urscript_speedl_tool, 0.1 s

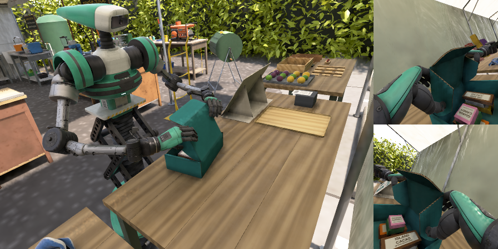R -40 453 737, 58 65 49, 70 -70 11, 59, tips 15 8 124, 21 83 125, 4 80 125, -13 80 122, -28 83 109. L 68 454 934, -12 64 -76, -30 71 64, 56, tips 15 -9 124, 21 -82 125, 4 -78 125, -13 -79 121, -27 -81 110. Base. Camera 618, -4 46 89, 100 9 0

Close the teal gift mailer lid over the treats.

speedl(in_tool([0.022, -0.071, 0.025, -0.37, -0.22, -0.57]), a=5) # right
rq_move(163) # right
set_thumb([-0.001, 0.108, -0.022]) # right
set_index([-0.001, -0.045, -0.007]) # right
set_middle([0.000, -0.020, -0.010]) # right
set_ring([0.000, 0.000, 0.000]) # right
set_little([0.000, 0.000, 0.000]) # right
speedl(in_tool([0.022, 0.071, 0.012, 0.34, -0.23, 0.55]), a=5) # left
rq_move(220) # left
set_thumb([0.011, -0.098, -0.038]) # left
set_index([0.000, 0.053, -0.011]) # left
set_middle([0.000, 0.023, -0.012]) # left
set_ring([0.000, 0.000, 0.000]) # left
set_little([0.000, 0.000, 0.000]) # left
set_base([0.000, 0.000, 0.00])
